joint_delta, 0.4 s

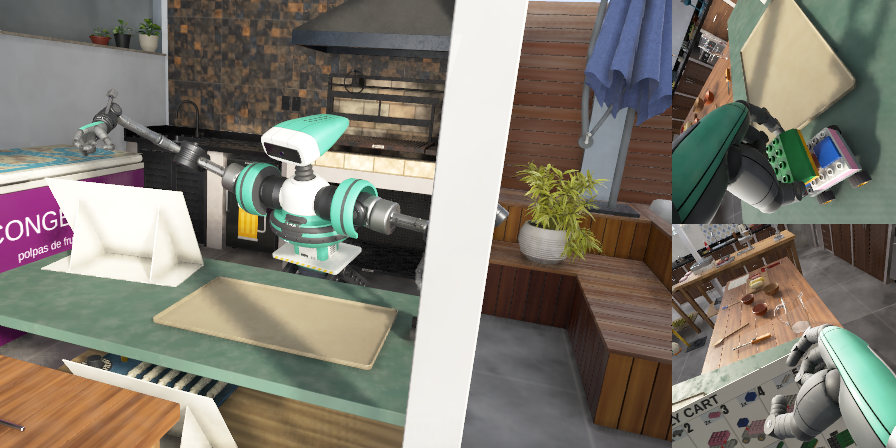R joints -15 108 54 68 136 -67 29, 580 -421 339, 20 80 -57, 97 -25 -1, 22, tips 16 21 106, 17 73 107, 6 44 74, -10 40 66, -22 39 59. L joints 6 85 41 64 110 -106 -93, 409 619 126, 25 11 -96, -35 94 1, 36, tips 15 -14 124, 17 -86 124, 6 -45 62, -10 -43 56, -22 -41 51. Torso joints 150. Base. Camera 1533 996 568, -83 -49 -25, -53 85 7

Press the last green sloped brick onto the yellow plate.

R500500500500500500500501t500500500m500500500r500500500l500500499 L500496500503497502500485t505455485i504551483m500500500r499500500l501501501 B500500500
